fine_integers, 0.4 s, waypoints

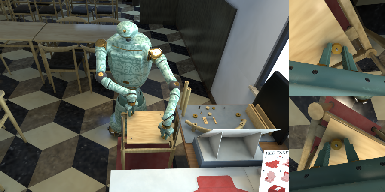R 406 132 742, 1 0 -100, -85 53 -1, 34. L 566 447 743, 1 -1 -100, 49 87 0, 25. Base. Camera 1570 494 1976, -75 -17 -65, -26 97 5
40646,13212,74182,-15175,27405,-69,3411,56611,44677,74255,7954,30324,-75,2477,0,0,0

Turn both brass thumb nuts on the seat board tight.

40652,13180,74219,-25262,18554,-81,3411,56683,44600,74285,20394,23771,20,13,-1,-3,-2
